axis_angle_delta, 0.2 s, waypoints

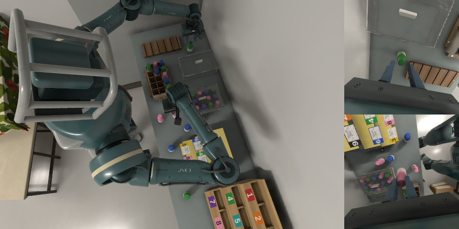R 315 -79 1048, -1 -1 -100, -98 20 0, 20. L 599 287 911, 0 -1 -100, -98 21 -1, 37. Base. Camera 171 -325 1973, 12 25 -96, 89 -46 0

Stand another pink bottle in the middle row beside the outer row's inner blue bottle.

right position: 0.7 6.3 0.0; rotation: 0.92 -0.33 0.22 0.4; gripper: 0.0
left position: 0.0 0.0 0.0
base: 0.0 0.0 0.0
